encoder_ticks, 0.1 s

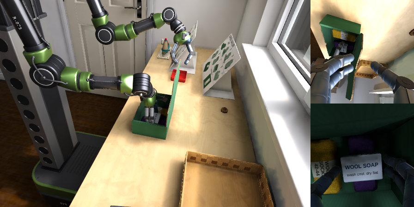R joints -14 4 84 38 -69 93, 521 -51 51, 21 0 -98, -2 -100 0, 87, tips 0 -53 145, 12 51 147, -12 51 146. L joints 11 10 103 28 -70 -165, 602 187 250, 11 -57 -81, 98 19 -1, 33, tips 0 25 145, 12 -25 147, -12 -25 147. Torso joints 680. Base. Camera 650 -796 698, -14 79 -60, 98 21 5
1885,2092,3005,2481,1257,3107,87,0,-53,145,12,51,147,-12,51,146,2169,2166,3224,2364,1249,171,33,0,25,145,12,-25,147,-12,-25,147,680,0,0,2048

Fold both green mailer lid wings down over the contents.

1885,2083,3094,2464,1194,3150,87,0,-53,145,12,52,147,-12,52,146,2169,2166,3225,2364,1249,171,32,0,25,146,12,-25,147,-12,-24,147,680,0,0,2048
